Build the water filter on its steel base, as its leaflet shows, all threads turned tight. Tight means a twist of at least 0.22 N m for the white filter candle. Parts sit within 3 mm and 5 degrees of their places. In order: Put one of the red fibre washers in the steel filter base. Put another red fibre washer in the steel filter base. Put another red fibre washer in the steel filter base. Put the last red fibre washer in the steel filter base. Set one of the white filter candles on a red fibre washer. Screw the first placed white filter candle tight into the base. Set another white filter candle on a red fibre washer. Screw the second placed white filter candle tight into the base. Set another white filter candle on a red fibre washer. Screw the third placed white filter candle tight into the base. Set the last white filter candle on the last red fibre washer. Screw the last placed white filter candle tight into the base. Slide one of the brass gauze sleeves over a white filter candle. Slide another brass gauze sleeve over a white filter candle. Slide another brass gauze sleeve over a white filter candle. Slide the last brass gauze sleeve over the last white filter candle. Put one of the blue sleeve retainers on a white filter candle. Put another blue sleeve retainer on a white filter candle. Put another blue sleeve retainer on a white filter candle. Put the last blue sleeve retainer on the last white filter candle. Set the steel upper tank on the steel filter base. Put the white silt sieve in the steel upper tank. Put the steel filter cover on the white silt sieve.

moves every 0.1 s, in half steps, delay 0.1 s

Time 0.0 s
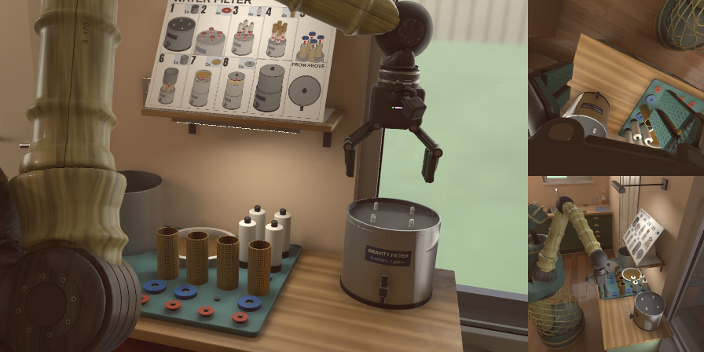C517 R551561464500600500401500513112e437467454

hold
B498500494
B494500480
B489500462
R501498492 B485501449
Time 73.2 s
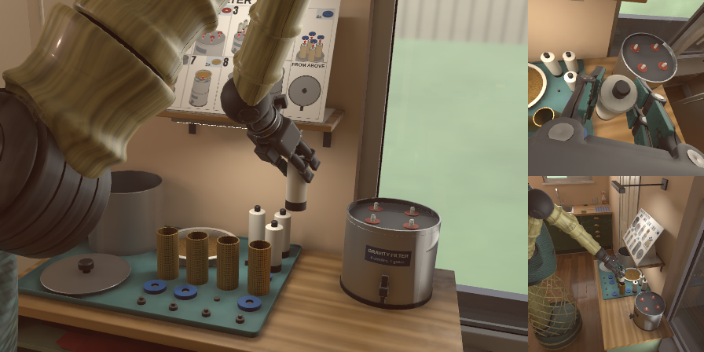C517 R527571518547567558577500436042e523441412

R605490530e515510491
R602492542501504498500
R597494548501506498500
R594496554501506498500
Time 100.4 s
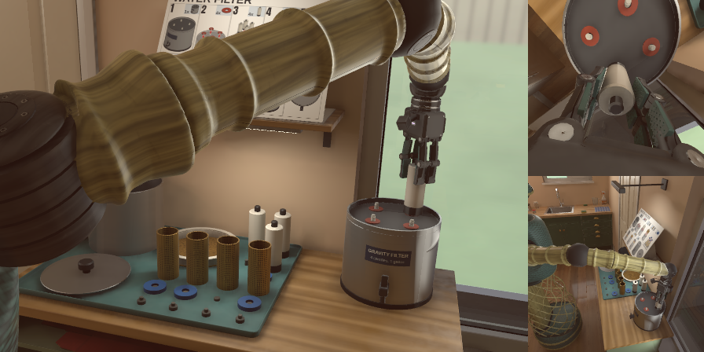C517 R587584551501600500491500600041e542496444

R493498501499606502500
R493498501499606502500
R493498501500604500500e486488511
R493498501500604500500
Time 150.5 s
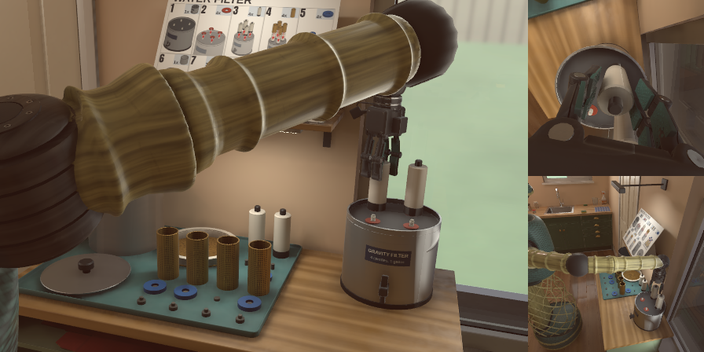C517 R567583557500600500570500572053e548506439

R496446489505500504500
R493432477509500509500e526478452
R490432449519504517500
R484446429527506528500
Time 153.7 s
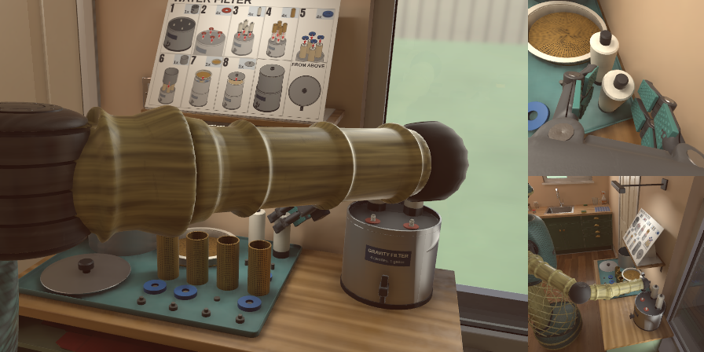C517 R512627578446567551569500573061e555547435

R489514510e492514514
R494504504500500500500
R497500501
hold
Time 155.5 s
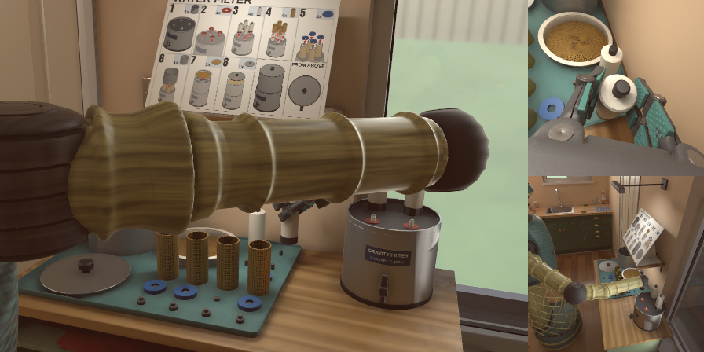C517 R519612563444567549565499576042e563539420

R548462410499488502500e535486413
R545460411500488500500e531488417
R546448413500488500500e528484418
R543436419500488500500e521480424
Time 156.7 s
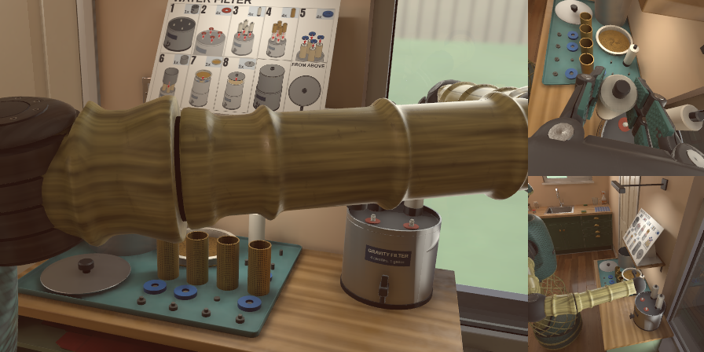C517 R557572528437567540553499585042e573527386

R605492515e494502548
R598498516e491502549
R571504512e493504541
R542510508499500497500e494506528
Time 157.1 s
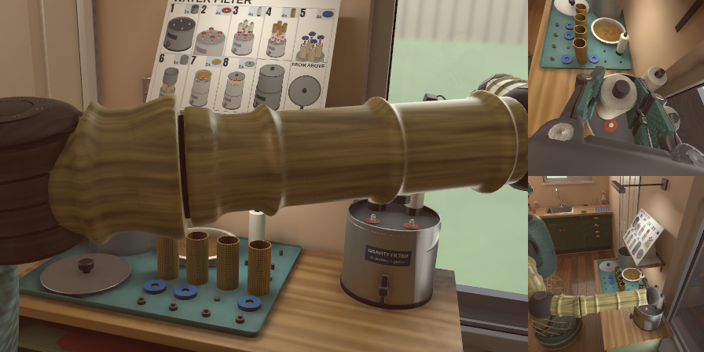C517 R576571531437567539553500585042e572528395

R518508504
hold
hold
hold
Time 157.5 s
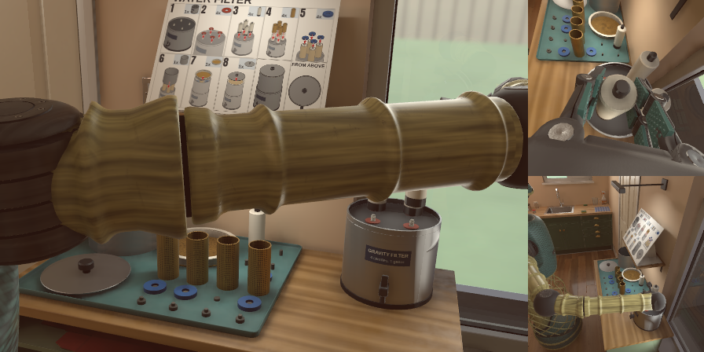C517 R580573531437567539553500585042e571528397

R499510502
R498522504499500502500
R498530504
R499534502
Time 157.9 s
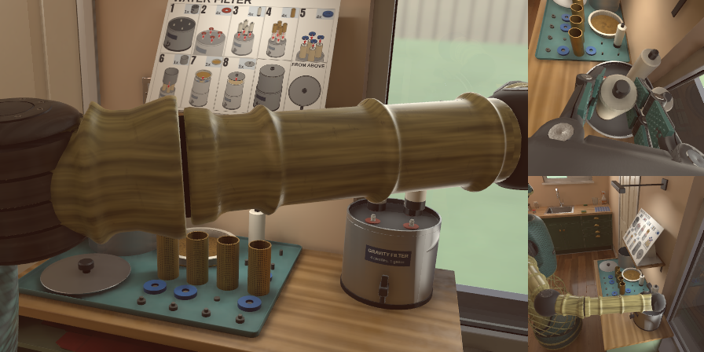C517 R580577532437567539553500585042e571530398

R497534501
R498530499
R498520499
R498512499
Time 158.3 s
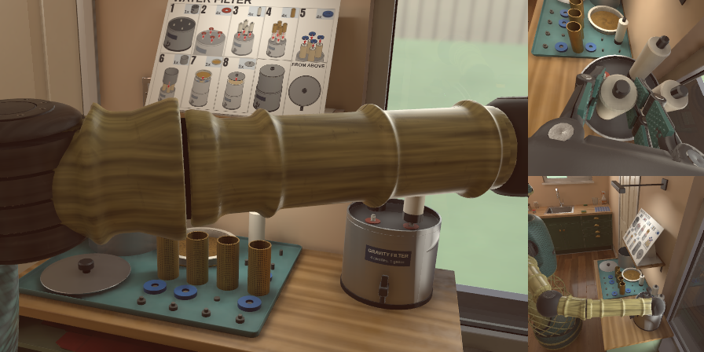C517 R581584532436567539553501585042e571532399

hold
hold
hold
R499500502500500500511
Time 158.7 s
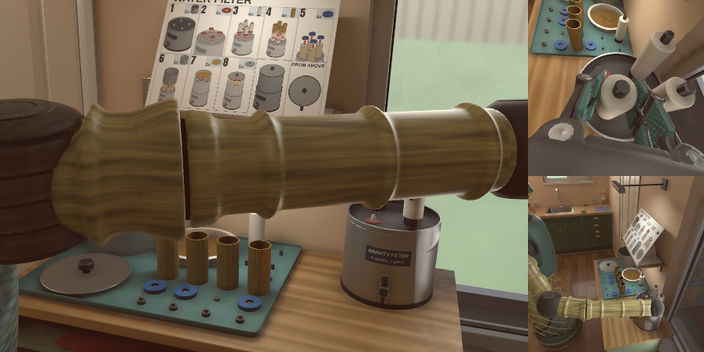C517 R580585532437567539553500585042e571532398

hold
hold
R498500499
R497498497494494489500
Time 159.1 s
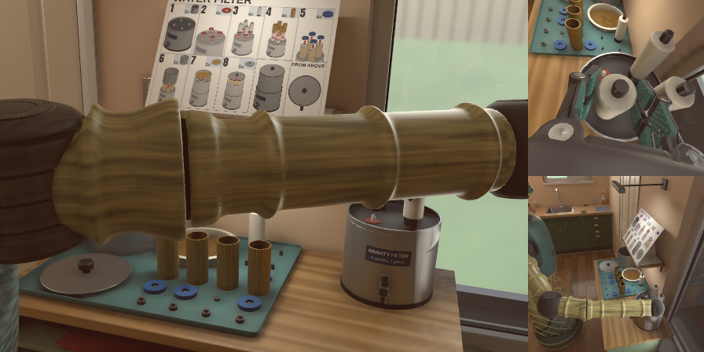C517 R581586532437568538552500585053e571532399

R497498497483484470500e491474533
R496494500478466453500
R496496500478446442500
R498492499483430440500
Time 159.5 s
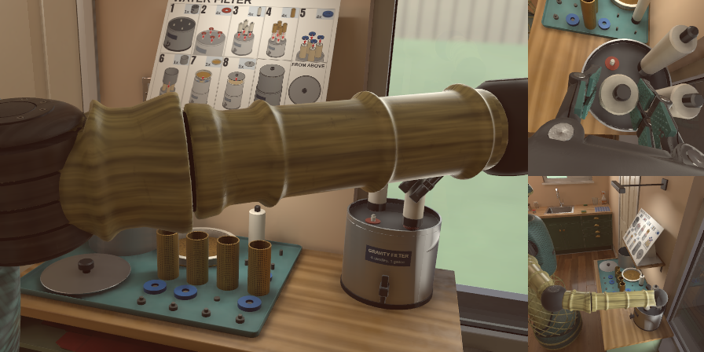C517 R581585531454588515530499595053e567524409

R498492499492420446500e474460552
R498494499499414453500e484476530
R503496497506410463500
R506500496508408473500
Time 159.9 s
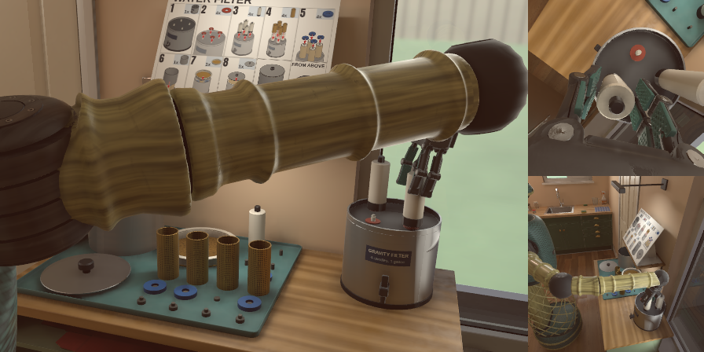C517 R581584531486599496467499594053e564517416

R503498499511406481500e504492486
R497496503511404485500
R497496501509406491500e507504485
R497496501506414496500
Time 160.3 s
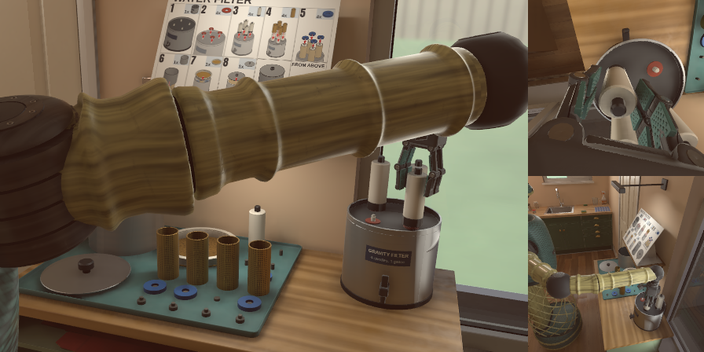C517 R582584531499600499412500548053e565516413

R500500500504426500500
R500500500503448499500
hold
R496498498500496500500
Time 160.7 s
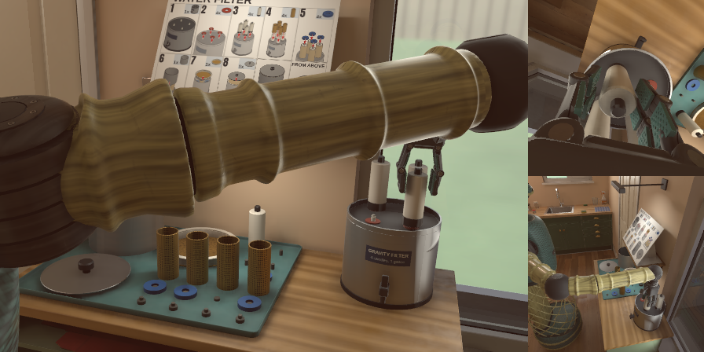C517 R582584531500600500401500511053e565516412

R498498499
hold
R497498501
R496496500
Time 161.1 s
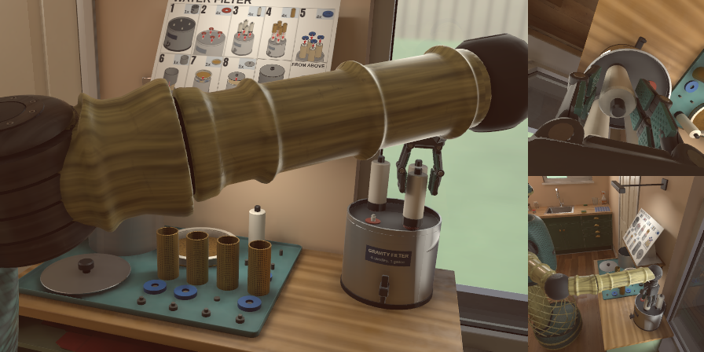C517 R582584531500600500401500511053e565516412

R496494500500500500486
hold
hold
hold
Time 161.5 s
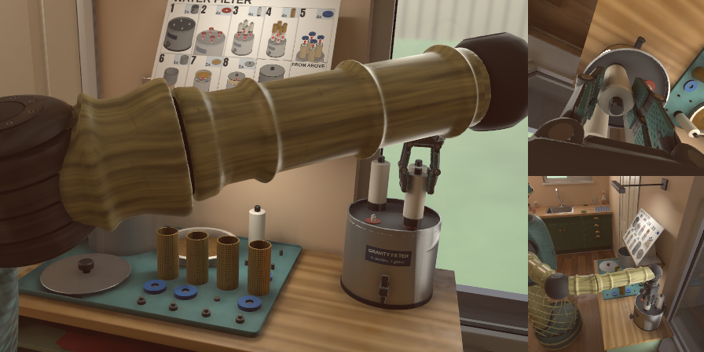C517 R582583531500600500401500511041e565516412

hold
R498500499500500500497
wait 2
R497500501500526500500e501506498
R497500501500556500500
R497500501500578500500e499496502
R498500499498592499500
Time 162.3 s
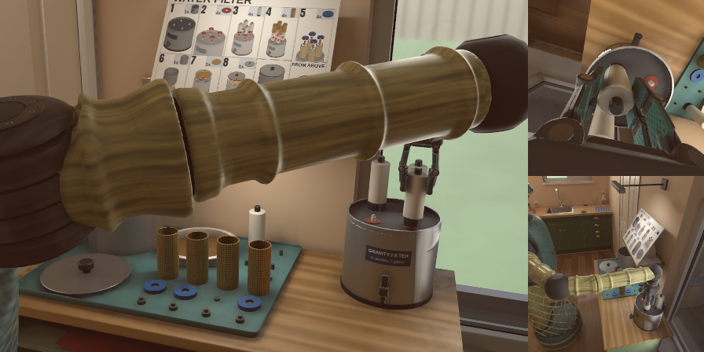C517 R581583531500600501411500546041e565515411

R498500499498598499500e498496504
R498500499500600500500
R498500499500600500500e499494502
R498500499500598500500
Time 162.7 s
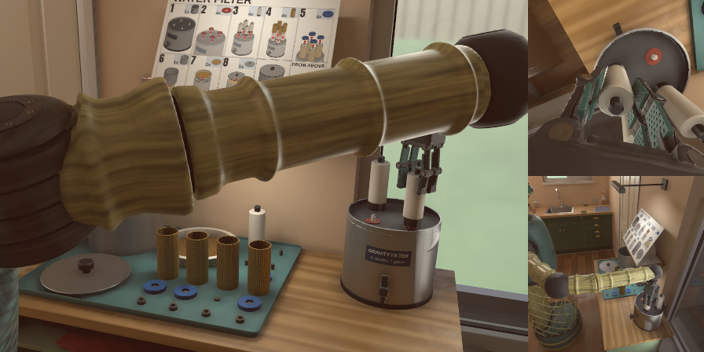C517 R581584531500600500459500591041e565514412

R498500499500598500500e499494502
R498500499498600499500
R498500499500600500500e498492504
R498500499500598500500
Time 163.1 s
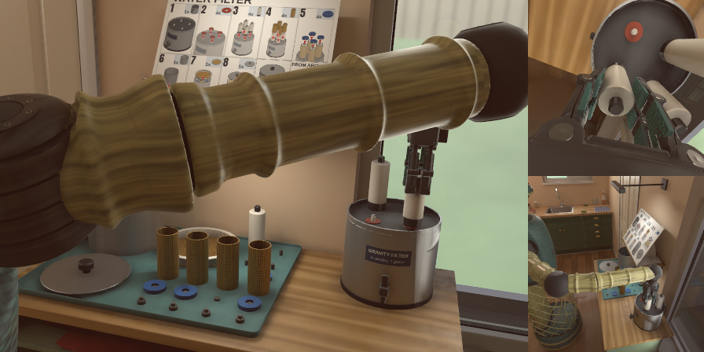C517 R581584531501600500533499594041e564512412

R498500499499598502500e498496504
R498500499499598502500
R498500499498588499500e497492503
R498500499498566499500
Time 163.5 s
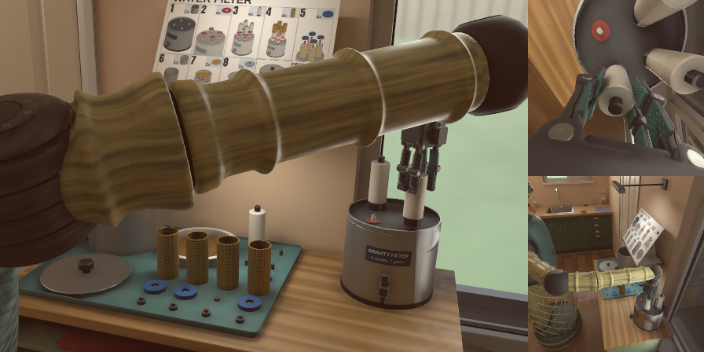C517 R582584531500600501588499548041e564510412

R498500499500540500500
R498500499500516500500
hold
hold
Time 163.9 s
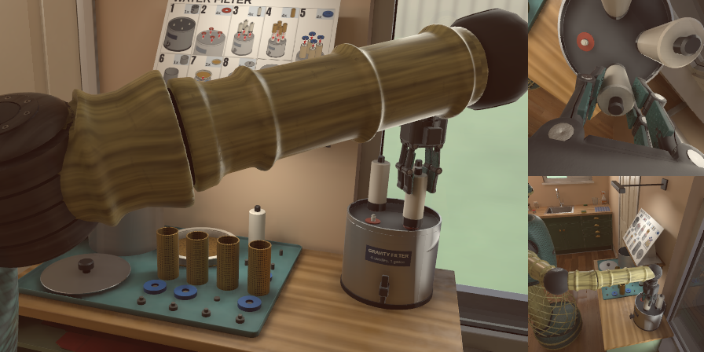C517 R582584531501600500597499524041e564509413

R498500499500500500511
hold
hold
hold
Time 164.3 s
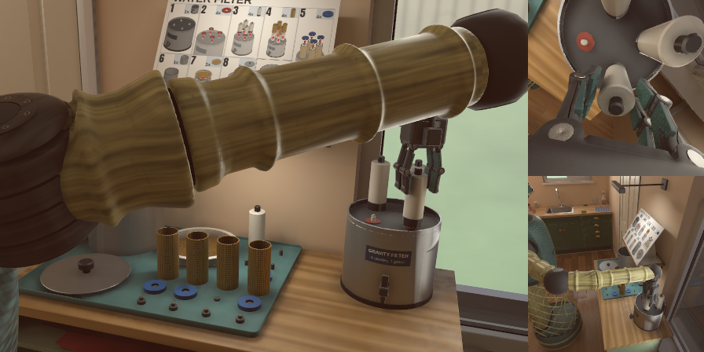C517 R582584531500600500597499523052e564509412

R497496501500484500500
R497498501500452500500e502510501
R498498499500424500500
R498500499500408500500e503510499
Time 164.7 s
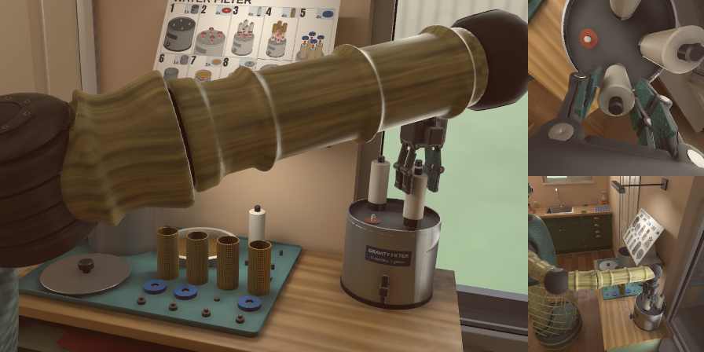C517 R582584531500600500584500554052e564511412

R497498501500400500500
R497498501500400500500e503512499
R498498499500402500500
R501500498500402500500e503510499
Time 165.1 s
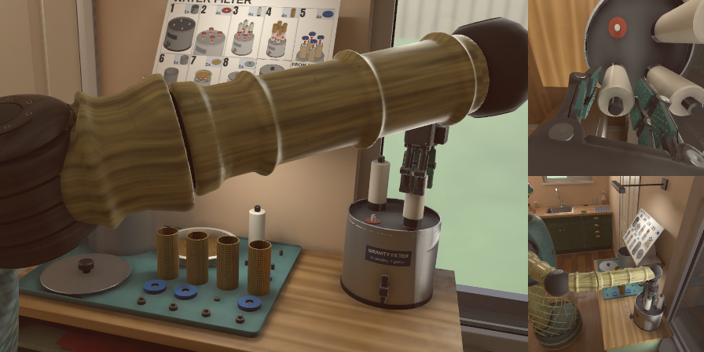C517 R581584531500600500533500594052e564513412

R500498500500402500500
R498500499500402500500e502508501
R497498501501402498500
R498498499501402498500e503510497
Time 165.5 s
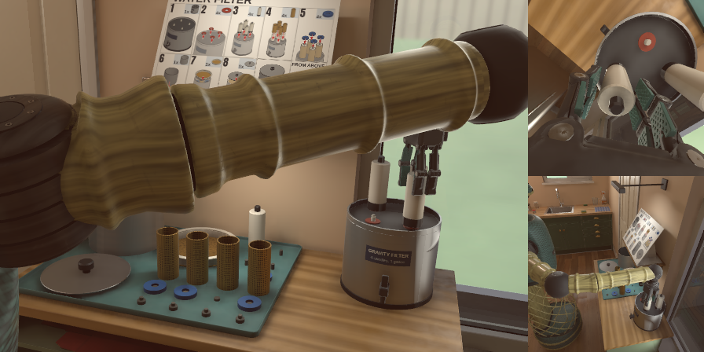C517 R582584531500600500451500587052e565514412

R498498499500402500500
R498500499500402500500e503512499
R497498501500400500500
R498500499500400500500
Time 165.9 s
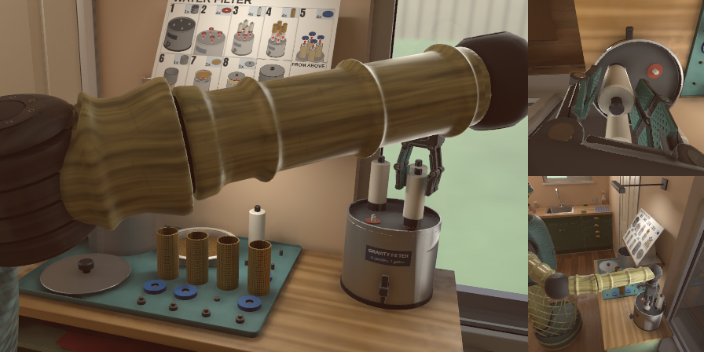C517 R582584531500600500408500538052e565516411

R497498501500402500500e500504500
R498498499500402500500
R498500499500402500500e502508501
R500498500500402500500
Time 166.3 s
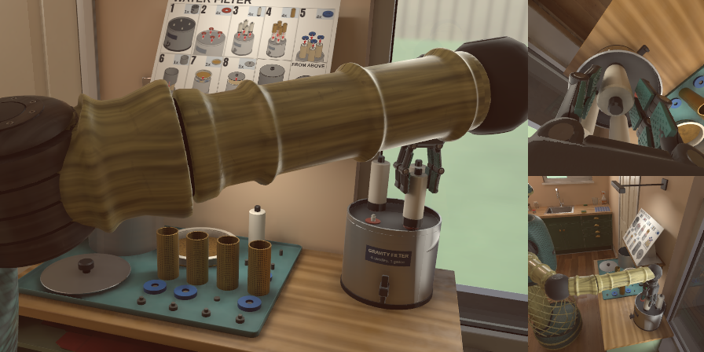C517 R582584531500600500407500464052e565517411

R498500499500402500500e502510496
R497498501502402501500
R497498501500400500500e501508498
R497498501501402498500
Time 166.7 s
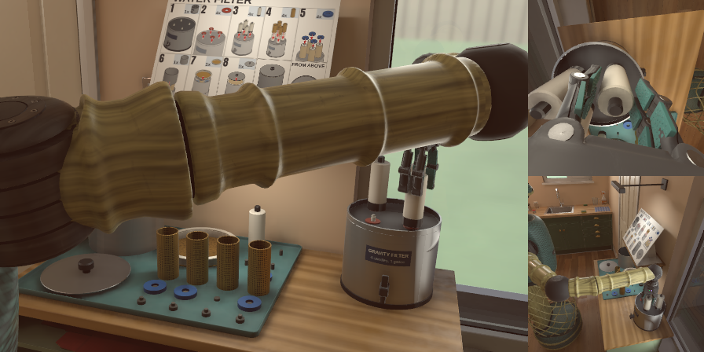C517 R582584531500600500456500410052e566519411

R497500501500402500500e500506500
R498498499500402500500
R498498499500402500500e501506498
R498498499500402500500
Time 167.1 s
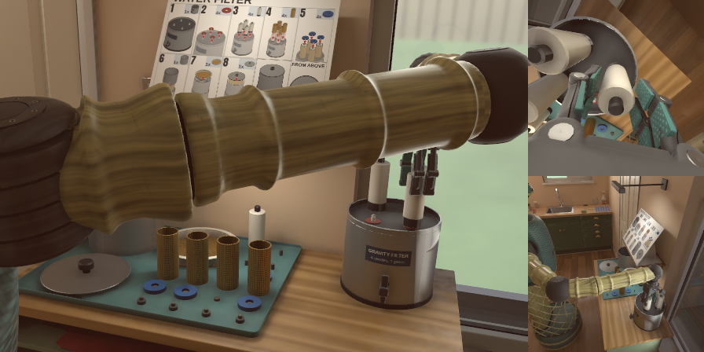C517 R581584531500600500539500408052e566520411

R498500499500402500500e502510496
R497498501502404501500
R498498499500426500500
R500498500500452500487
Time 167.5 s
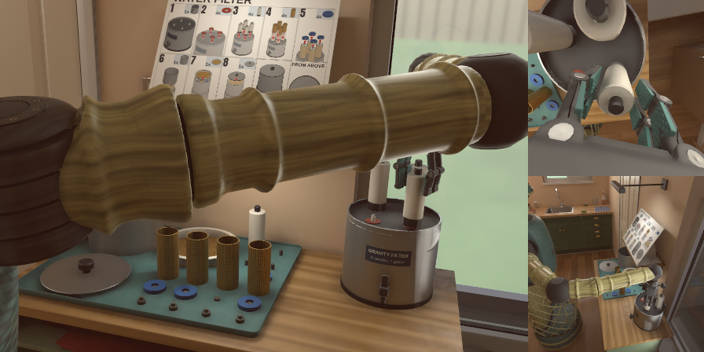C517 R581584531500600500586500448052e566521411

R497500501500476500500
R497500501
hold
hold
